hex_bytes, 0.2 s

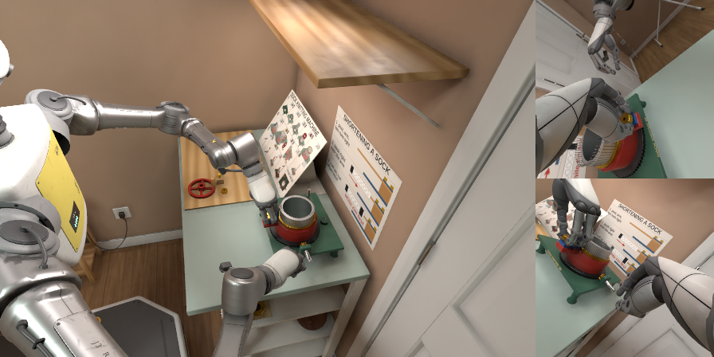R 89 760 489, 31 91 29, 66 -42 62, 7, tips 17 39 135, 26 62 136, 7 62 135, -10 43 72. L 24 753 682, 22 97 10, -41 0 91, 17, tips 16 -37 133, 26 -69 135, 7 -70 134, -11 -43 68. Base. Camera 898, 3 66 75, 100 -4 0

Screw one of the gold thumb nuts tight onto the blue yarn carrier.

800800800800800800F0B8008008008008008008008008008008008007F180980693B7FED04FB87F681A82080180F7FA8008008008007FF7DE800800800
